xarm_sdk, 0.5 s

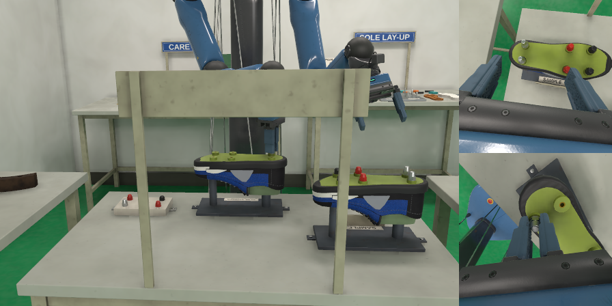R 494 121 969, 0 0 -100, 92 -38 0, 16. L 640 408 1085, 61 21 -77, 6 -97 -21, 94. Base. Camera 1803 151 1304, -96 -12 -26, -12 99 -2
right.set_servo_cartesian([494.3, 120.8, 969.5, -179.9, 0.1, 67.5])
right.set_gripper_position(144)
left.set_servo_cartesian([639.7, 408.3, 1084.8, -164.5, -37.3, -5.8])
left.set_gripper_position(850)
base.move(0.0, 0.0, 0.0)

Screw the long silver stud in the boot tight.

right.set_servo_cartesian([494.2, 120.4, 970.9, -180.1, 0.0, 67.4])
right.set_gripper_position(270)
left.set_servo_cartesian([639.4, 408.1, 1085.1, -164.4, -37.4, -5.8])
base.move(-0.2, 0.1, 0.0)
